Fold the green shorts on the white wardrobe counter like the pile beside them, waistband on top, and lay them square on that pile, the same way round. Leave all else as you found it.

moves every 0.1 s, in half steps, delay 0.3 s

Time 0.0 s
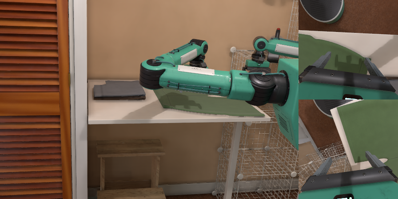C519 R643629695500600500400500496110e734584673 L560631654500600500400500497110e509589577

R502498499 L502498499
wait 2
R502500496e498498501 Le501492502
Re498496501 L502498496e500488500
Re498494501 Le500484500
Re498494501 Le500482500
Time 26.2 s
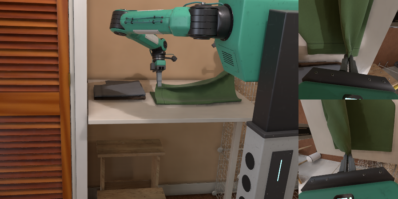C519 R619627741507591460476540588003e692561711 L520640697507591459519459411005e475551644

R493544532499502498500 L498516515
R496538528499502498500 L497514514498500501500
R497534523497502499500 L497512511497500499500
R498530515 L498510508
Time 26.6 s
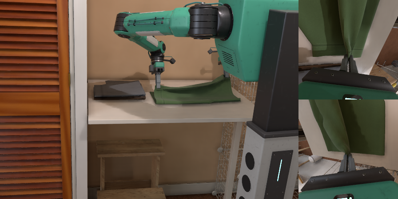C519 R617638750507590457478543587003e681566711 L519644702507590457520456412005e479555648

R498524513499502498500 L499508505498500501500
R499516510 L499504503
R500510504 L500502500
R503504501 L500500500
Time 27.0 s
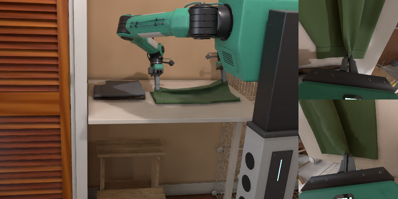C519 R616645754507589455479545587003e672570710 L518646704508589456520455413005e482557650

hold
hold
hold
hold
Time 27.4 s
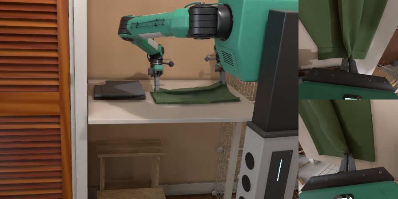C519 R616647756507589455480545587003e669570710 L518647705507589455520455413005e483557651

R503498493
R504498491 L500500500
R503498489
R503498489 L502498499
L502498499
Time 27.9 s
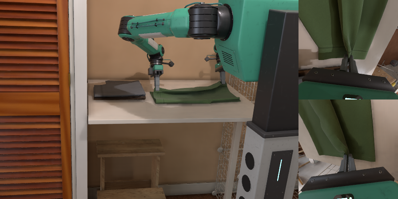C519 R616647755507589455480545587003e670570710 L518648705507589455520455413005e483557651

hold
R502498496
hold
hold
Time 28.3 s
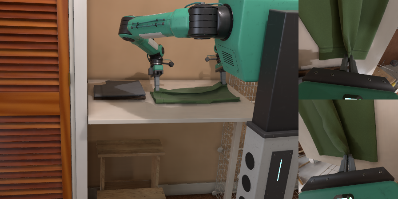C519 R616647754507589455480545587003e672571710 L518648705507589455520455413005e483557651

R502496496499500498540 L501496497500500500540
R502496496499500498540 L501496497499500498540
R501498497500500500540 L502496499499500498540
R501498497500500500540 L503498498500500500540
R501498497500500500540 L501498497501500502540
R501498497500500500540 L501498497500500500520
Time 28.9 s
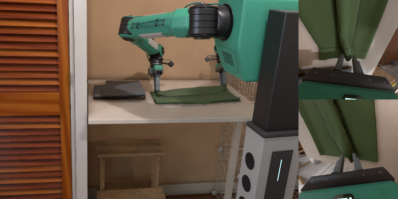C519 R617647754508589455480546587043e671571710 L518647705508589455519454413045e483558651

R501498497500500500532
L502498499
R502498503503500501500 L500498504503500501500
R501498509505500501500 L499500510505500501500
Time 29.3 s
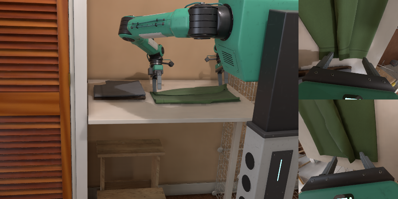C519 R616647754508589455480546587095e671571710 L518647705508589455519454413095e483558651

R499498517511500503500 L497498518511502503500
R495498526515500502500e485490502 L496498528515502502500
R494496534518500503500e484486505 L494496534518504503500
R495492538521500504500 L495494535520504502500
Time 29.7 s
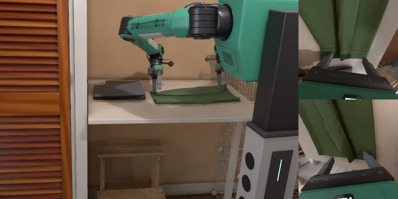C519 R616647756507591459480542589095e671570710 L518648708507591459519458411095e483557651

R496490537521500504500 L495492538522504501500
R497490534521500504500 L495488535522504501500e501490506
R496484533521496504500 L496482533520506502500
R495476531521494504500 L495476531518506503500
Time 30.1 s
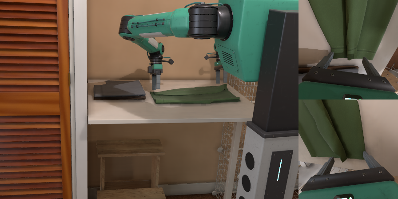C519 R615646765505596472479528594095e671567711 L516647716505596472517472406095e483556651

R492466530519492505500 L495466531517506501500
R494458529518492503500 L496458528517508501500
R495454526518494503500 L496454525515508502500
R493454520515494502500 L496456521513506502500
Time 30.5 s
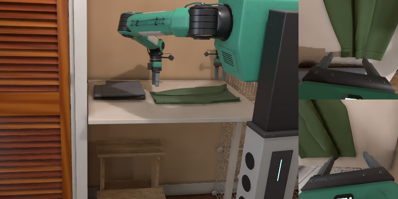C519 R613643771503599485476515596095e674564712 L515643722503599484514484402095e481552651

R494464513511496503500 L499466514510504501500
R498476508507498503500e497486502 L499476510
R501488502 L500486504503502501500
hold
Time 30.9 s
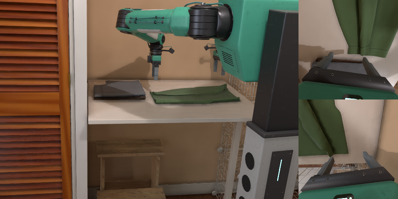C519 R612634777501600497471503596095e677559713 L514634728501600494509494401095e479548649

R501500497502500499500
hold
hold
hold
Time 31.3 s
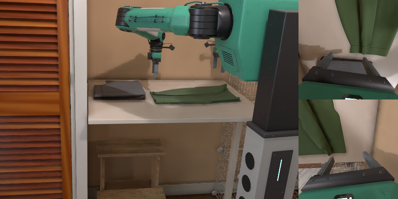C519 R611632778500600499470501595095e677558713 L514632729501600496508496400095e479547649

L501498497
R503496498
hold
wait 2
R500498493500496500515 L504498495500502500515
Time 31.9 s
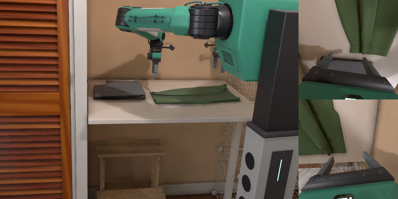C519 R612632778501600500470500595095e677558713 L514632729501600496508496400095e479547649

R501498486500492500500 L508498493500504500500
R499498479500488500500 L513498490500510500500
R498498473500484500500 L515498486502514499500
R498500466498480501500 L519498484502518499500
R497500460498476501500 L522500482500520500500
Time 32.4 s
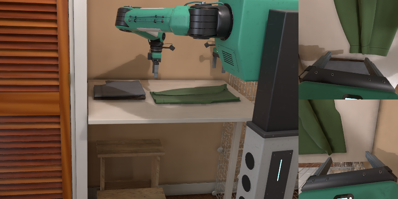C519 R611632776501600500465500594110e679558713 L516632728501600496504496400110e479547649

R496500454500470500500 L525500480500524500500e503498505
R495500449500464500500e518498499 L528500476502528499500e501496502
R494502447500462500500e517496497 L529500474502532499500
R494500447501462502500e515496498 L531502474503532501500
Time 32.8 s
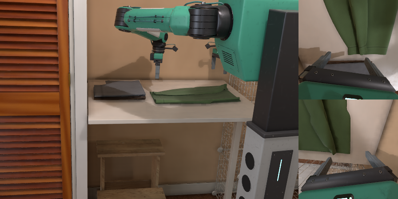C519 R610632768501600500448501586110e684559713 L520633725500600497488497401110e478547648

R496506446498462501500 L530506475501532502500
R496504451498462501500 L530504475500532500500
R497508453500462500500 L530506475502532499500
R496506451500462500500 L528508476502532499500
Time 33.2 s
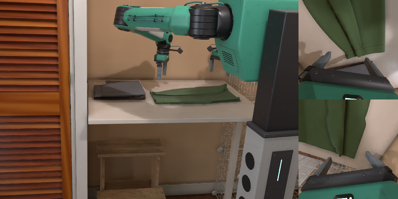C519 R609633756500600500426500567110e689558712 L526633720500600498465498406110e478546648

R496506451500462500500 L526508477500532500500
R497508455500462500500 L528508476500532500500
R498508457498462501500 L528508476502530499500e506502506
R498508457498462501500 L526508477502530499500e506502506
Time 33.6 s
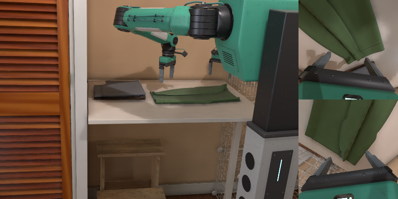C519 R608634748500600500411500546110e693559711 L531635716500600499445499416110e478547647

R499510459500462500500 L524510478502532499500e506506506
R500514461499464498500 L523514477500532500500e506508506
R499518463499466498500 L524516478500530500500e511510510
R499522463500468500500 L524522481500530500500e510514508
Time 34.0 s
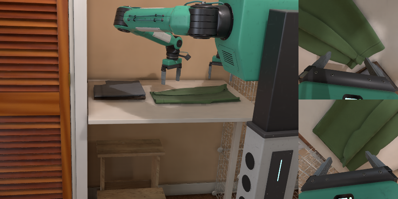C519 R608637739499600500402500519110e695559711 L537637711500600500427500431110e478548648

R500530465500468500500 L523528480500528500500e510514508
R499534468500470500500 L521532481500528500500
R500530472500474500500 L519530484500524500500
R500528477500478500500 L515528486500520500500
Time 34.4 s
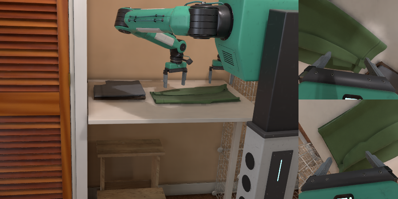C519 R607641731500600500400500493110e695561710 L542642707500600500413500450110e479550649

R499526479500480500500e493508500 L512522488500518500500
R500520484500484500500 L510518489500514500500
R500512488500490500500 L507512491500510500500
R502508492500494500500 L505508492500506500500
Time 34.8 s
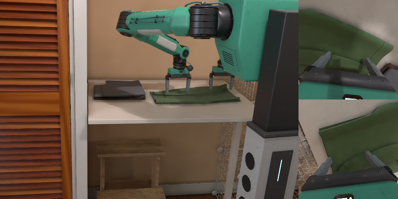C519 R607648725500600500403500474110e694564710 L546649704500600500406500466110e481553650

hold
R501500497
hold
L500498500
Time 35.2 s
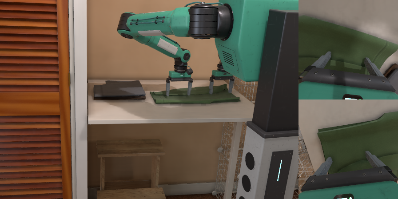C519 R607651723500600500406500467110e694565709 L547651702500600499404500473110e482554651

hold
hold
R502500499 L501500497
hold
L501500497
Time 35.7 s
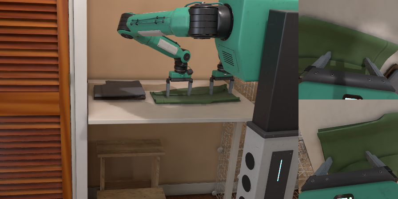C519 R607652723500600500406500467110e694565709 L547651702500600500404500472110e482554651

R501500497 L502500499
L502502499500502500500
R499500498
R500500500 L501500497
R502500499
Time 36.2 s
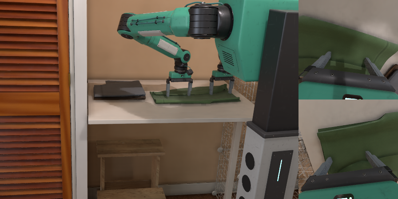C519 R607652723500600500406500467110e694565709 L547652702500600500404500473110e482555651

R501500497 L501500497
R501502497
L499500498
L499502498
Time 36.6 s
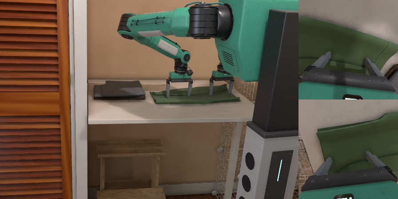C519 R607652724500600500406500467110e694565709 L547652702500600499404500473110e482555651

R501500497
hold
hold
hold
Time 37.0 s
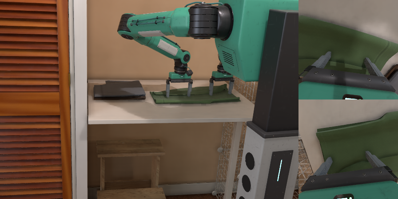C519 R607653724500600500406500467110e694566709 L547653702500600499404500473110e482555651

hold
L502500499
R502500499
R502502499 L501500497
R501502497 L501502497
hold
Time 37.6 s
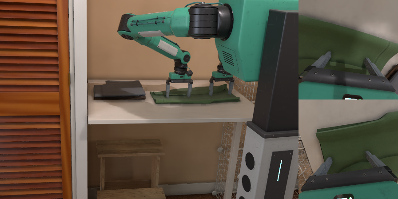C519 R607653724500600500406500467110e694566709 L547653703500600499404500473110e482555651

R501500497 L501500497
L501500497
R502502499
L502502499
R499502498
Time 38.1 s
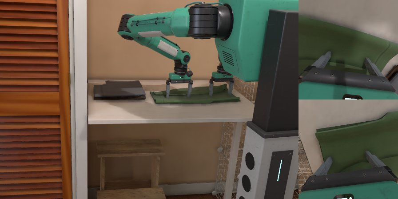C519 R607654723500600500406500467110e694566709 L547654702500600499404500473110e482556651

L501500497
R501500497 L499500498
R502500499
L501502497
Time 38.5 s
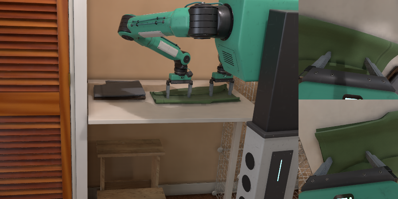C519 R607655723500600500406500467110e693567709 L547654702500600499404500473110e483556651

R501500497
hold
L500500500
hold
